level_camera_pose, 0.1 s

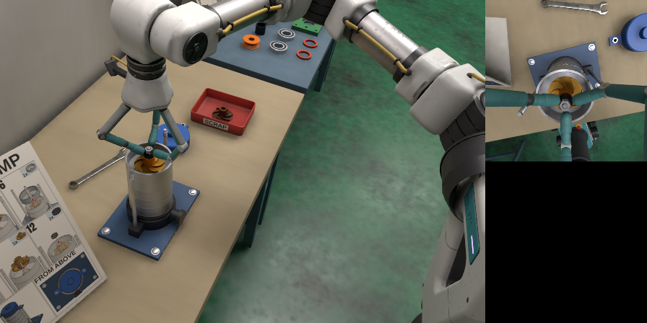R -103 622 596, 0 100 0, 90 0 43, 19, tips 0 -16 167, 14 8 167, -14 8 167. Base. Camera 1573, 9 71 70, 99 -12 0
R474656399500600500590500543019t500500500i500500500m500500500 B500500500

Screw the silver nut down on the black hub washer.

R474655399500600500590500543013t500505500i496498500m504498500
